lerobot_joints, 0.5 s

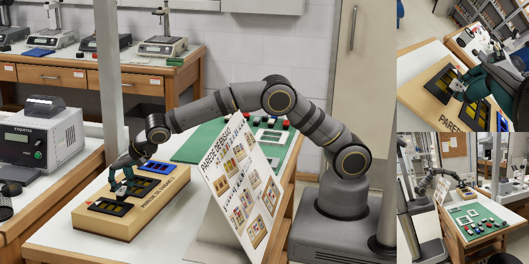R joints -23 42 -3 71 -20 35 38, 630 195 106, -1 3 -100, 100 -5 -1, 19, tips 13 24 104, 18 55 105, 3 56 105. Torso joints 586. Base. Camera 17 1330 793, 30 -88 -38, -95 -33 0
{"j1.pos": -23.3, "j2.pos": 41.6, "j3.pos": -3.0, "j4.pos": 70.6, "j5.pos": -19.6, "j6.pos": 35.0, "j7.pos": 38.1, "grip.pos": 24, "thumb_x.pos": 12.7, "thumb_y.pos": 23.8, "thumb_z.pos": 104.3, "index_x.pos": 17.6, "index_y.pos": 54.9, "index_z.pos": 105.2, "middle_x.pos": 3.4, "middle_y.pos": 56.0, "middle_z.pos": 104.8, "t1.pos": 586.1, "forward.pos": 0.0, "left.pos": 0.0, "turn_left.pos": 0.0}

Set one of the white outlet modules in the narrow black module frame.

{"j1.pos": -27.4, "j2.pos": 45.8, "j3.pos": -5.2, "j4.pos": 65.3, "j5.pos": -20.8, "j6.pos": 37.8, "j7.pos": 43.5, "grip.pos": 5, "thumb_x.pos": 13.7, "thumb_y.pos": 33.4, "thumb_z.pos": 101.9, "index_x.pos": 17.8, "index_y.pos": 47.9, "index_z.pos": 103.3, "middle_x.pos": 3.5, "middle_y.pos": 54.2, "middle_z.pos": 104.2, "t1.pos": 586.1, "forward.pos": 0.0, "left.pos": 0.3, "turn_left.pos": 0.0}
